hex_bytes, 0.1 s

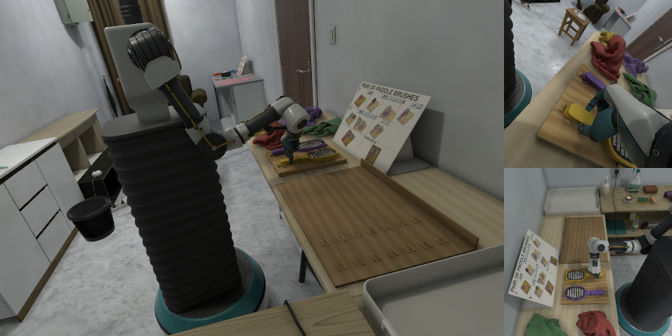R 90 478 1064, 2 100 -1, -17 1 99, 14, tips 16 26 124, 16 67 125, 7 45 63, -10 43 56, -22 41 51. Base. Camera 525, -6 42 90, 99 14 0

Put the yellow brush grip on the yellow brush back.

800800800800800800D5780D7E480180081C7F5800800800800800800800800800800800800
